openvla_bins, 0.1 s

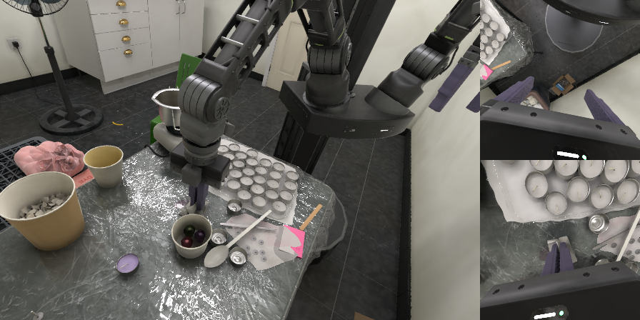R -98 99 552, -15 75 64, 92 34 -18, 4. L 487 -123 531, -15 75 64, 96 -4 28, 110. Camera 460, 15 -75 -64

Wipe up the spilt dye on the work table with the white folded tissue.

124 124 131 128 128 128 0 128 128 128 128 128 128 255
